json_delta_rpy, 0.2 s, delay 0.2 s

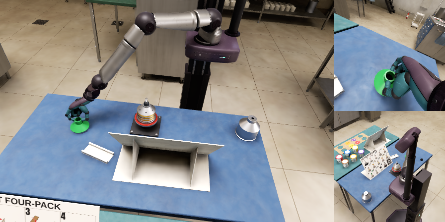R 473 -607 43, 37 4 -93, 12 -99 0, 17, tips 17 24 106, 17 70 107, 6 43 69, -10 40 62, -21 40 56. Base. Camera 1227 -146 893, -73 -2 -68, -9 99 7

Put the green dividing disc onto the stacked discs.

{"arm": {"position": {"x": -6.3, "y": 31.7, "z": 31.6}, "rotation": {"roll": 0.0, "pitch": 0.0, "yaw": 1.4}, "grip": 0.02, "middle": {"middle_x": 0.0, "middle_y": 0.0, "middle_z": -1.9}, "ring": {"ring_x": 0.1, "ring_y": 1.0, "ring_z": -1.5}, "little": {"little_x": 0.0, "little_y": 0.5, "little_z": -1.4}}}
